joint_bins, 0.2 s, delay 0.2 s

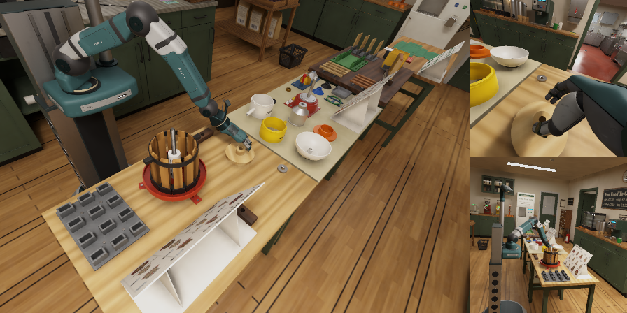R joints -33 51 96 -13 43, 605 391 865, 0 49 -87, 100 -1 0, 55, tips 15 12 124, 21 82 126, 4 83 125. Torso joints 649. Base. Camera 1031 -295 1585, -38 59 -71, 75 65 13

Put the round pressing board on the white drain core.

128 133 126 125 128 156 128 128 128 128 128 128 128 128 128 128 128 128 128
